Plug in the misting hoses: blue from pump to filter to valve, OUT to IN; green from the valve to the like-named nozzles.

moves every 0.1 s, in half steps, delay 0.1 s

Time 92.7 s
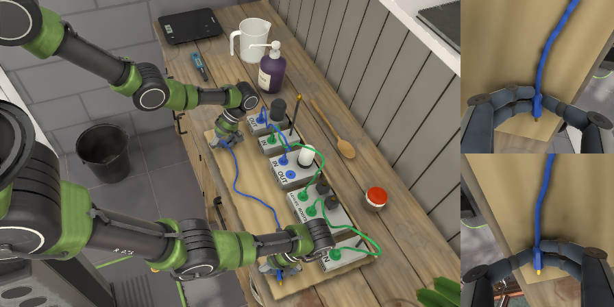C554 R538770336499600497599501516009t500487629i512512631m488514631e480678318 L497770453497600501418498443009t500514629i512488631m488487631e443675430

hold
hold
R500486500502502494500 L498486498502498498500
R502474502504506486500 L498474498504494492500
R502464502509518472500 L498464496507482478500
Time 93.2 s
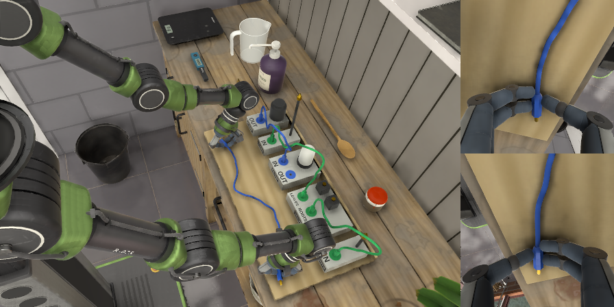C554 R538769336501600497599500516009t500487629i512512631m488514631e477680317 L497770453498600502418499442009t500514629i512488631m488487631e440677429

R500458500517530457500 L496456494511470464500
R496448500524540449500 L494448494513460452500
R494440500530546447500 L494440492512456444500t500495497
R496434500534548447500 L498432492510456440500i500504498m500505498
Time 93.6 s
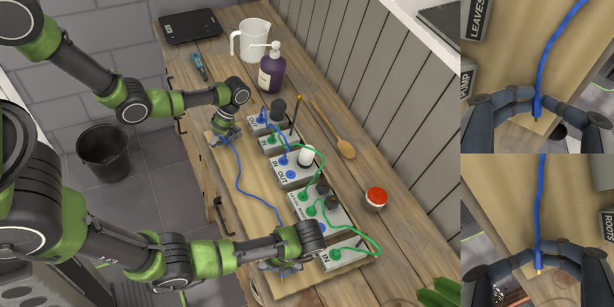C554 R539763337522597504597478499009t500487629i512512631m488514631e459689310 L497763453516598508430517430009t500514629i512488631m488487631e422687421

R500432502538548449500 L502430492506456436500t500494497i500505498
R504434506543546453500 L510432492502456434500
R508438508547544455500 L516436488500458434500
R512444512551540456500 L524442487496460432500
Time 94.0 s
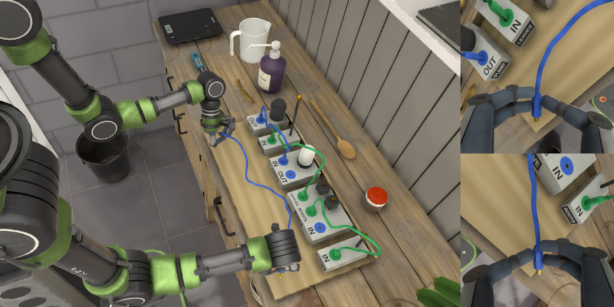C554 R540753338550586514584456468009t500487629i512512631m488514631e440693305 L499753452545587519459539418009t500513629i512489631m488487631e403693413

R516450514555536458500 L528450485494464430500
R521458517559534458500 L534460485490466428500
R527468519561530460500 L540468485488468428500
R531476521563528460500 L548474485484472426500
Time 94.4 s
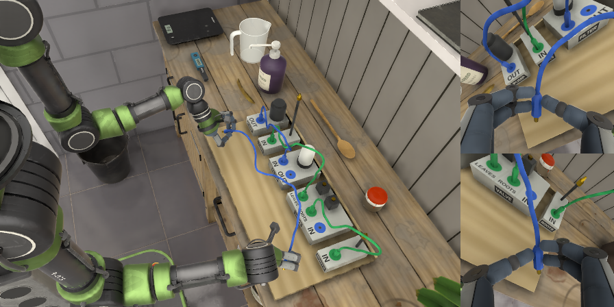C554 R543745340569569523567452443009t500487629i512512631m488514631e431694303 L503745450567570526488545411009t500513629i512489631m488487631e394694407

R539480525565524460500 L553480482484474426500
R545482529565522460500 L561482480482478427500
R551482532567518462500 L569484476480482427500
R553484536565514462500 L577486470480486429500
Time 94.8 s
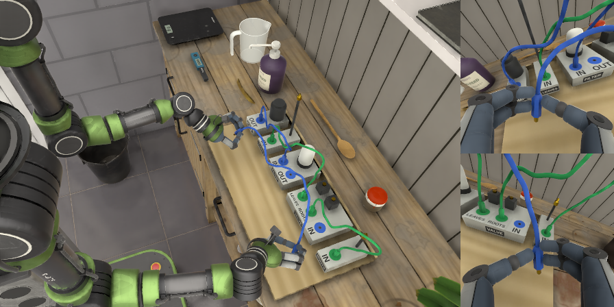C554 R549741345585543532548465420009t500487629i512512631m488514631e426694302 L512741447585542532517535408008t500513629i512489631m488487631e388694404

R555486540563512464500 L583490461480490431500
R557490546553510470500 L591494449482492445500
R560492552541506479500 L598496435487494458500
R558494556526504485500 L604496421491496474500
